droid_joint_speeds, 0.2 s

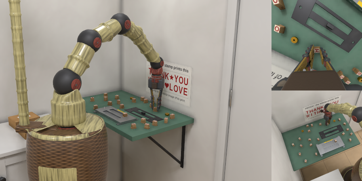R joints 35 40 22 71 0 47 160, 596 -402 33, -1 0 -100, 27 96 0, 21. Torso joints 253. Camera -1448 -416 723, 96 7 -28, 7 -100 1

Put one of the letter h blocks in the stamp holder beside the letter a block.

[0.00, -0.09, -0.03, 0.03, 0.00, 0.09, 0.00, 0.92, 0.000]
